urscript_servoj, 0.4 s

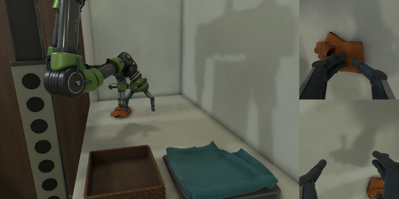R joints -41 -23 122 -36 -83 -115, 321 -96 121, 0 0 -100, -91 42 0, 112, tips 0 -65 145, 12 64 147, -12 64 147. L joints -2 -23 111 -25 -79 -110, 320 228 45, -10 -21 -97, 41 88 -23, 13, tips 0 15 146, 12 -15 146, -12 -15 146. Torso joints 723. Base. Camera -12 -1067 469, 35 89 -28, 93 -38 -3
servoj([-0.7180, -0.3935, 2.1351, -0.6336, -1.4425, -2.0080]) # right
rq_move(29) # right
set_thumb([0.000, -0.065, 0.145]) # right
set_index([0.012, 0.064, 0.147]) # right
set_middle([-0.012, 0.064, 0.147]) # right
servoj([-0.0395, -0.3937, 1.9424, -0.4374, -1.3785, -1.9146]) # left
rq_move(229) # left
set_thumb([0.000, 0.015, 0.146]) # left
set_index([0.012, -0.015, 0.146]) # left
set_middle([-0.012, -0.015, 0.146]) # left
set_torso([0.723])
set_base([0.000, 0.000, 0.0000])

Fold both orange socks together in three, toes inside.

set_thumb([0.000, -0.064, 0.145]) # right
servoj([-0.0394, -0.3900, 1.9181, -0.4393, -1.3595, -1.9057]) # left
set_thumb([0.000, 0.016, 0.146]) # left
set_index([0.012, -0.014, 0.146]) # left
set_middle([-0.012, -0.014, 0.146]) # left
set_base([0.000, 0.000, 0.0002])
